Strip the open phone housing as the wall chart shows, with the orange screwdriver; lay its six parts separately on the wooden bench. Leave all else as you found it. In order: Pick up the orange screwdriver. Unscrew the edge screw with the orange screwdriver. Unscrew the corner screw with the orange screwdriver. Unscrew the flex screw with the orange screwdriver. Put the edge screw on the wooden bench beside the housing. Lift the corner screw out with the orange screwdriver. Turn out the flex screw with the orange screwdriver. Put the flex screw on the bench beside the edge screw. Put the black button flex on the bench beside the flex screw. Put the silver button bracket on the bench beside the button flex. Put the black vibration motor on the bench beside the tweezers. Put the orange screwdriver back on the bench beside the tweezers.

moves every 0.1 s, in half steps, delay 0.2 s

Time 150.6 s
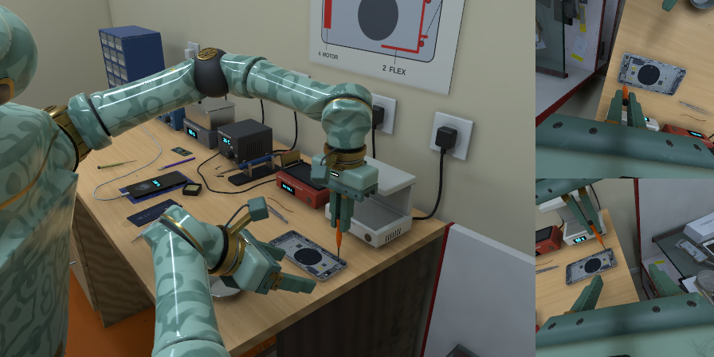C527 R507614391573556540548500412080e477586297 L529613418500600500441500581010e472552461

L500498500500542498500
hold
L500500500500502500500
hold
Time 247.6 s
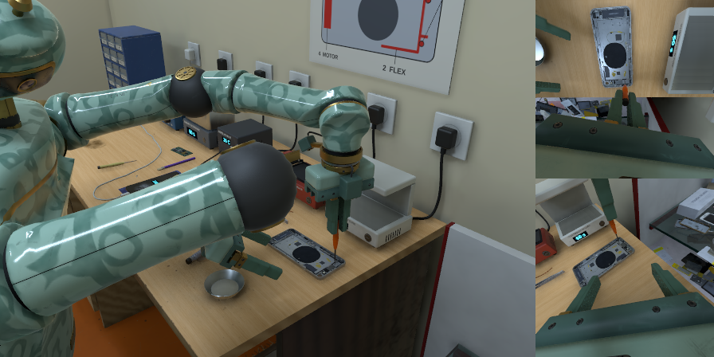C527 R498623410580557516519500402090e493556352 L528614417500600500587500549010e463558450

L500502500498414500500
L500500500500440500500
L500500500500472500500
L500502500
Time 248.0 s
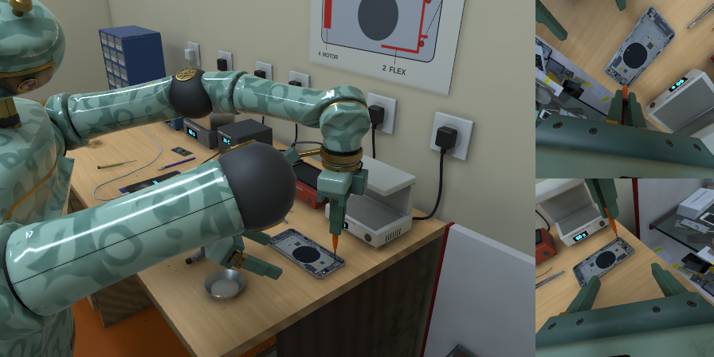C527 R498623410580557516519500402090e493556352 L528614417500600500536500593010e463559450

hold
hold
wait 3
L500494500
L500490500
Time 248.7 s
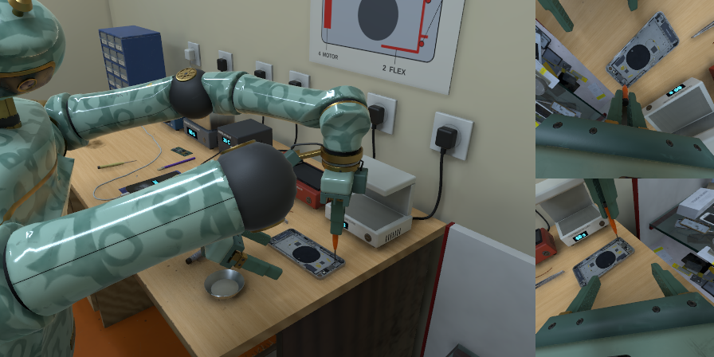C527 R498623410580557516519500402090e493556352 L528614417500600500529500596010e463559450

hold
L498496498500508500500
L498498500500546500500
L500500500500588500500
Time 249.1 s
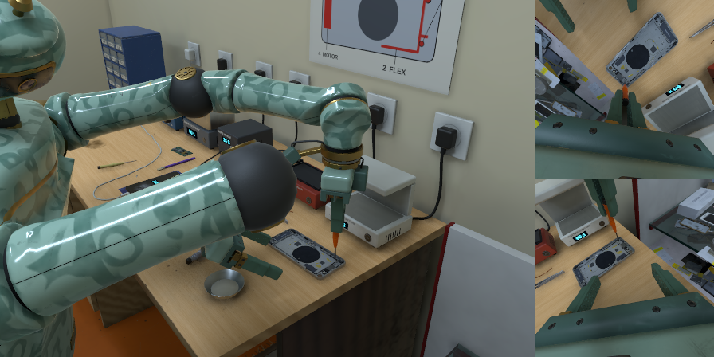C527 R498623410580557516519500402090e493556352 L528613417500600500530500595010e463558449

L500500500500608500500
L498498500500614500500
L498498500502614500500
L500498502502616500500
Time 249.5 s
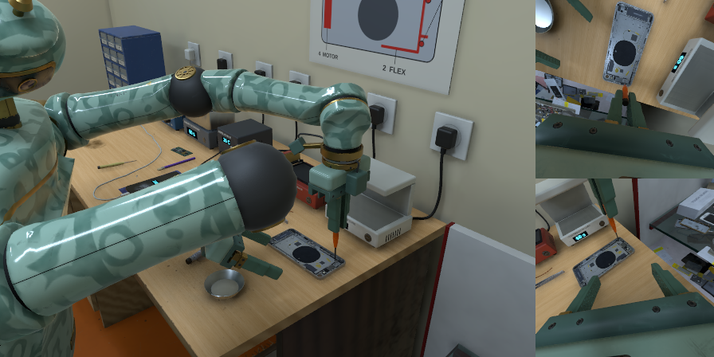C527 R498623410580557516519500402090e493556352 L528613417500600500580500561010e463558449

L500498502500614500500
L500496502500614500500
L500496502500614500500
L500496502500614500500
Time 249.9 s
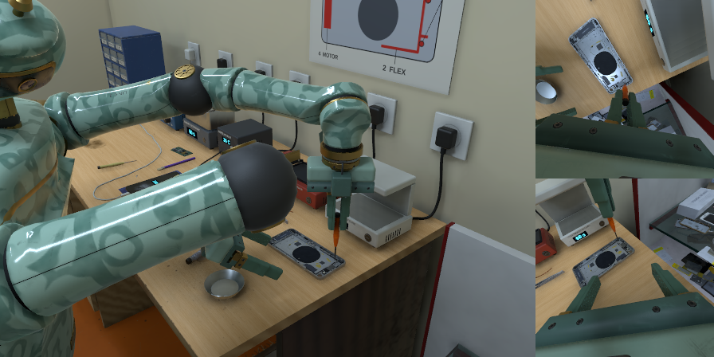C527 R498623410580557516519500402090e493556352 L528612418500600500598500482010e463557449

L502498504500614500500
L502498504500614500500
L500500502500614500500
L500500502500616500500
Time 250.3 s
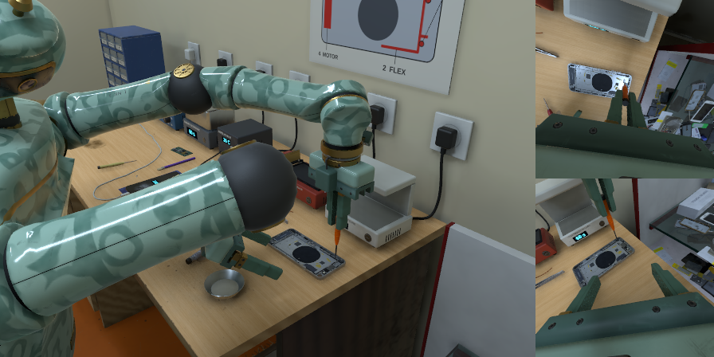C527 R498623410580557516519500402090e493556352 L528612419500600500554500416010e463557449

L502502504500616500500
L502502504500614500500
L502502502500614500500
L500502502500614500500
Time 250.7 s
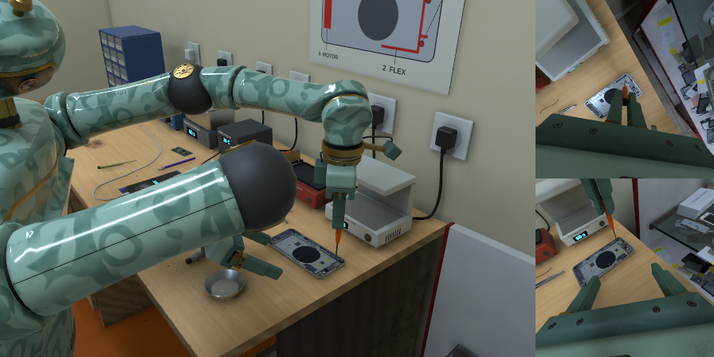C527 R498623410580557516519500402090e493556352 L528612419500600500474500404010e463557449

L500502502500616500500
L500502502500616500500
L502500500500614500500
L500500500500614500500
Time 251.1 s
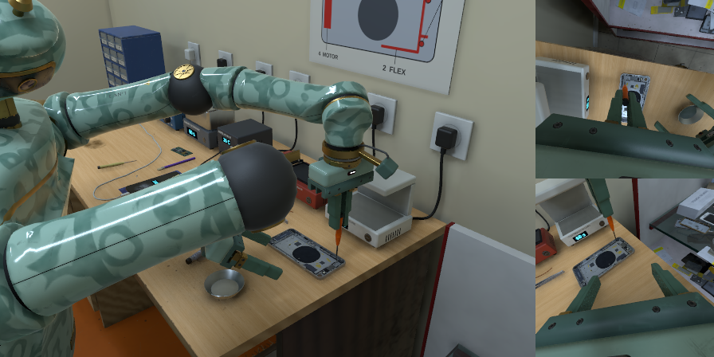C527 R498623410580557516519500402090e493556352 L529613420500600500411500454010e463557449

L500500500500614500500
L500498500500614500500
L500498498500614500500
L500500498500612500500
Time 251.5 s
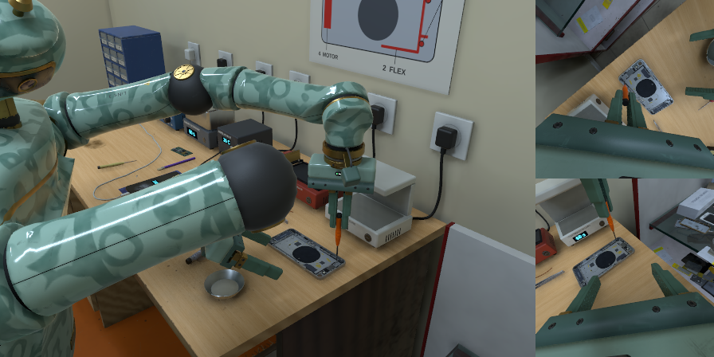C527 R498623410580557516519500402090e493556352 L529613420500600500406500534010e463557449

L498500500500596500500
L498500500502576500500
L500498500502544500500
hold
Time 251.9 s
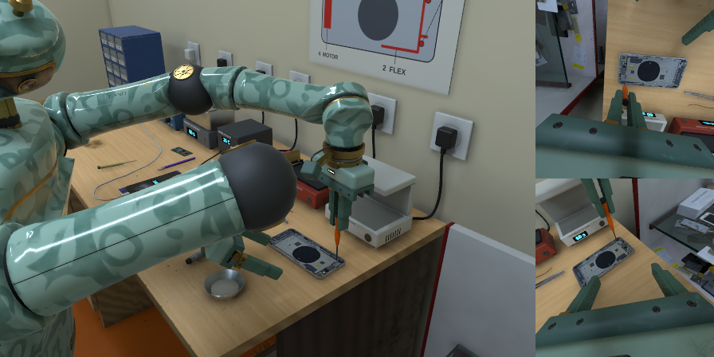C527 R498623410580557516519500402090e493556352 L529613419500600500454500589010e463557449

hold
L498500500
hold
hold
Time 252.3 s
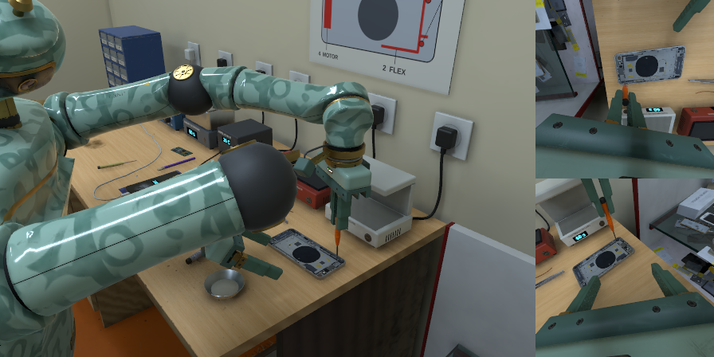C527 R498623410580557516519500402090e493556352 L529613419500600500465500594010e463557448

hold
L500500500
L498502500
L498502500500478500500
L500502500498436500500
L500504500498404500500
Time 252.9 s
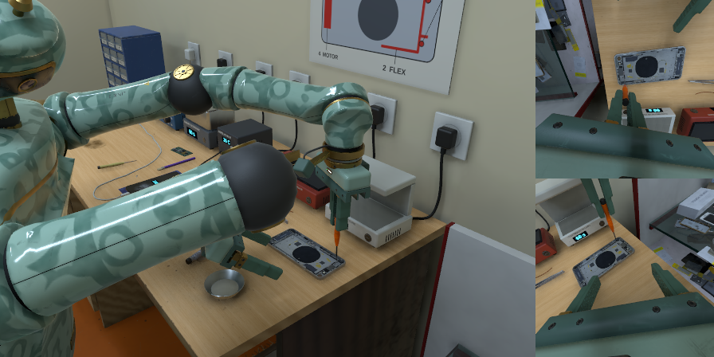C527 R498623410580557516519500402090e493556352 L529613419500600500464500593010e463557448

L500504500500394500500
L498502500500394500500
L498502500500394500500
L500504500500394498500
